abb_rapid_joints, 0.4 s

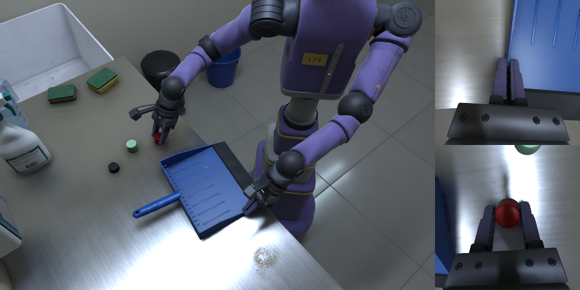R joints -24 39 36 107 -145 79 30, 238 -457 29, 30 -29 -91, -70 -71 -1, 30. L joints 57 -15 -65 39 -134 43 -5, 444 -167 23, 37 -50 -78, -80 -60 0, 3. Torso joints 464. Camera 831 -200 843, -58 -7 -81, -12 99 0
T_ROB_R: MoveAbsJ [-23.7,39.5,36.3,106.8,-144.8,78.7,29.7], vmax, fine, tool0;
T_ROB_R: g_MoveTo 30.4;
T_ROB_L: MoveAbsJ [56.9,-15.0,-65.3,38.9,-133.5,43.4,-5.2], vmax, fine, tool0;
T_ROB_L: g_MoveTo 2.6;
Set_torso [463.6];

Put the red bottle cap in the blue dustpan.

T_ROB_R: MoveAbsJ [-15.2,46.7,31.9,113.1,-142.8,91.4,38.4], vmax, fine, tool0;
T_ROB_R: g_MoveTo 0.0;
T_ROB_L: MoveAbsJ [56.9,-15.0,-65.2,38.9,-133.3,43.5,-5.5], vmax, fine, tool0;
T_ROB_L: g_MoveTo 0.0;
